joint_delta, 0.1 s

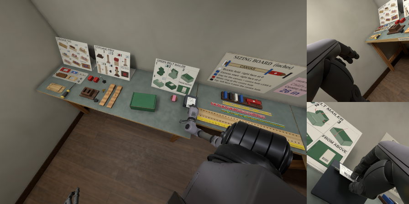R joints -27 21 60 -91 -63 151, 218 -578 940, 31 -68 -67, 27 -61 74, 6, tips 15 34 125, 21 55 126, 5 56 126, -11 52 122, -29 53 110. L joints -45 23 133 -14 -28 34, 330 320 1132, 43 0 -90, -90 0 -43, 96, tips 15 12 123, 26 -105 124, 5 -106 125, -16 -106 122, -40 -103 103. Torso joints 708. Base. Head -48 62. Camera 203 -48 1802, 31 -35 -88, -74 -67 0

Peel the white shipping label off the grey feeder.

R500501499501501501494t500506498i500496499m500498499r500498500l501497500 Lt500500501i500500500m500500500r500501500l500500500 B500500500
